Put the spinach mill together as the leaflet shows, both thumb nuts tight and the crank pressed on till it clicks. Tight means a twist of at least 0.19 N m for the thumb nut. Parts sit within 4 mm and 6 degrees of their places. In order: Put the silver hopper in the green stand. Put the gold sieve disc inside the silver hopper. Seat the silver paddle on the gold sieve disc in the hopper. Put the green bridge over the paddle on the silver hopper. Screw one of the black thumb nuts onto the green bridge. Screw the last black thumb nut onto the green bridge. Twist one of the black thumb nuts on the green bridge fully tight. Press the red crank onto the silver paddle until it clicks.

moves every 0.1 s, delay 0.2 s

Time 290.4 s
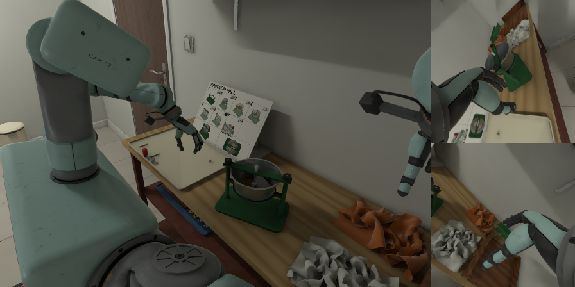C529 R576556327500600500577500564080t513490603i518589604m503589605e547548248 L476607432500600500403500522036t512485604i518437605m503436605e383554447

L486503513500482500500
L486504513500482500500
L487505513500482500500
L487505513500482501500
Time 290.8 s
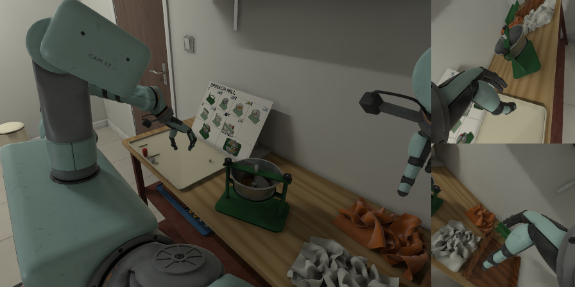C529 R576556327500600500577500564080t513490603i518589604m503589605e547548248 L471609438500600500400500494036t512485604i518437605m503436605e376551442

L486505513501482501500
L486506513501482500500
L486506513500482500500
L486507513500481500500
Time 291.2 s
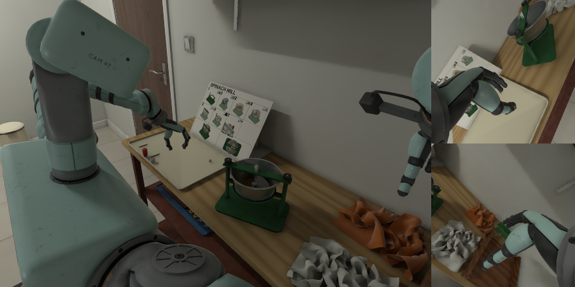C529 R576556327500600500577500564080t513490603i518589604m503589605e547548248 L465612445500600500406500467036t512485604i518437605m503436605e372549439

L487508513501481500500
L487509513500482500500
L486509513500482500500
L486508513501482500500
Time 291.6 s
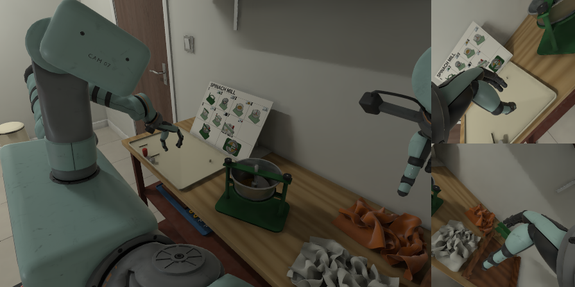C529 R576556327500600500577500564080t513490603i518589604m503589605e547548248 L459616451500600500419500441036t512485604i518437605m503436605e370548437

L487508513501482500500
L487509513500482501500
L486509513500481501500
L486509513500481500500
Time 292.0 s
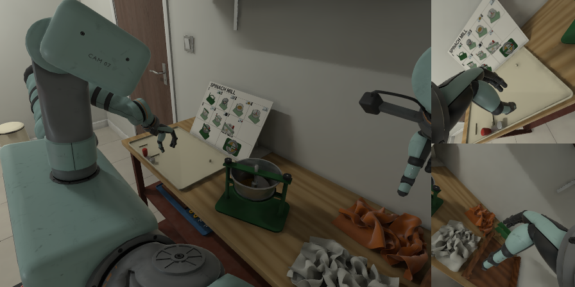C529 R576556327500600500577500564080t513490603i518589604m503589605e547548248 L454620457500600500438500421036t512485604i518437605m503436605e369548437

L487509513500482500500
L487508513501482500500
L486508513501482500500
L486509512500482501500
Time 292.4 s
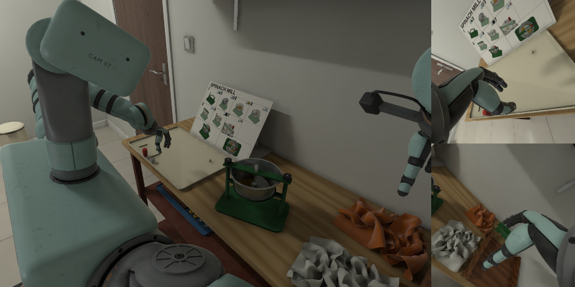C529 R576556327500600500577500564080t513490603i518589604m503589605e547548248 L448625463500600499464500407036t512485604i518437605m503436605e370550438

L486509512500482501500
L487508513501482500500
L487508513501482500500
L486508513500481500500
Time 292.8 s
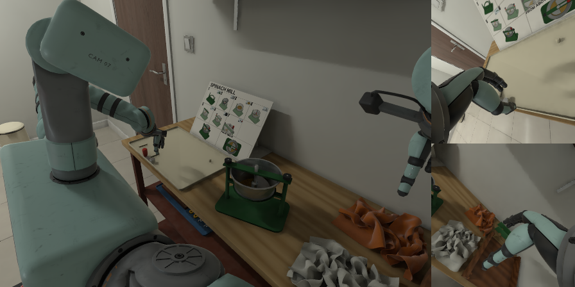C529 R576556327500600500577500564080t513490603i518589604m503589605e547548248 L442629469500600500491500400036t512485604i518437605m503436605e372552440

L486509513500481500500
L487509513500482501500e509507507
L487509513500482501500e509506507
L487510512501483500500
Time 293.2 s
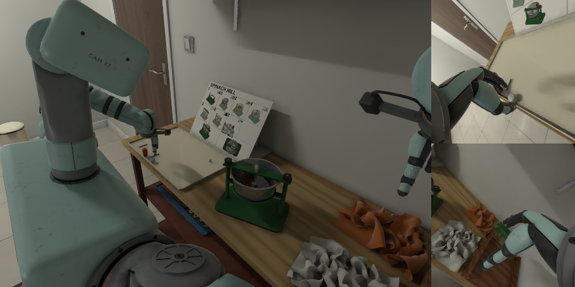C529 R576556327500600500577500564080t513490603i518589604m503589605e547548248 L436634476500600500520499402036t512485604i518437605m503436605e374556443

L488512511501484500500
L491511508500488500500
L495510505500493500500
L497506502501496500500
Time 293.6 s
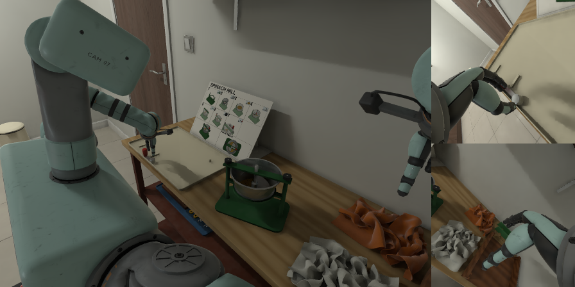C529 R576556327500600500577500564080t513490603i518589604m503589605e547548247 L431639481500600500544500410036t512485604i518437605m503436605e377559445

L498502500
hold
hold
hold
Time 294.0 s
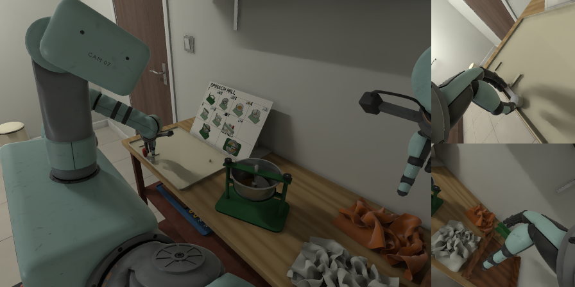C529 R576556327500600500577500564080t513490603i518589604m503589605e547548247 L430642482500600500549500413036t512485604i518437605m503436605e379561446

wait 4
L500498499
hold
hold
hold
L500508498
L500516498
L499516499
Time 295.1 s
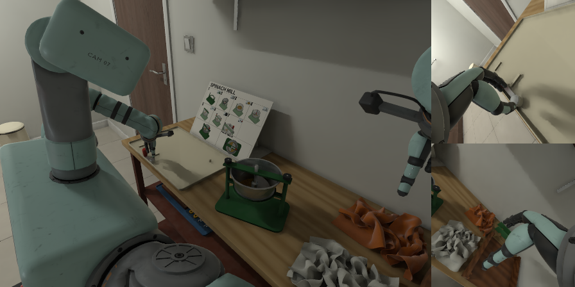C529 R576556327500600500577500564080t513490603i518589604m503589605e547548247 L430643482500600500549500413036t512485604i518437605m503436605e379561446

L499513499500500500500
L499507499
L500502499
hold
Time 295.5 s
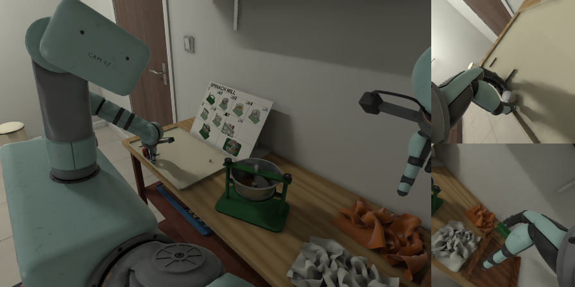C529 R576556327500600500577500564080t513490603i518589604m503589605e547548247 L430650482500600500549500413036t512485604i518437605m503436605e380565448

Lt500501501
hold
Lm500499501
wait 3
Lt500496499i500502500m500503500
Lt500494500i500504501m500505500
Lm500505500
Lt500496500i500504500m500505500
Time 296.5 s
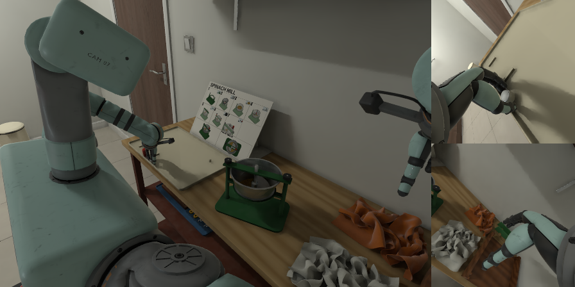C529 R576556327500600500577500564080t513490603i518589604m503589605e547548247 L430650482500600500549500413036t512485605i518437605m503436605e381565448

Lt500495500i500506500m500505500
Lt500495500i500507500m500505500
Lt501500500m500505500
Lt500501500i500506500m500505500
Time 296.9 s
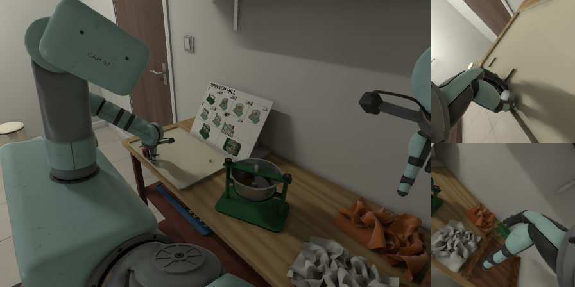C529 R576556327500600500577500564080t513490603i518589604m503589605e547548247 L430650482500600500548500413026t512480605i518442605m503441605e381565448

L499498500i500507500m500505500
L499492499i500507500m500506500
L499486499i500502499m500506500
L499483499m500506500
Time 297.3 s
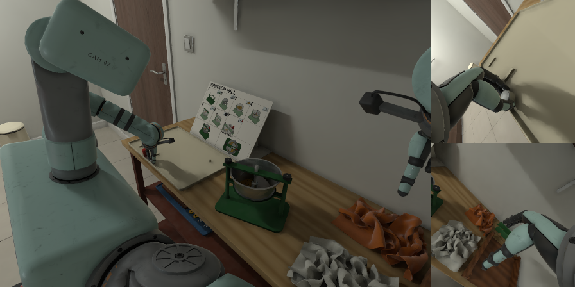C529 R576556327500600500577500564080t513490603i518589604m503589605e547548247 L430650482500600500548500413021t512480605i518448606m503447605e381565448

L499484499t501491499i499507498m500502499
L500489499t502482495i499513496m501504497
L500494499t502473491i499518493m501506495
Lt503472490i499519492m501508495
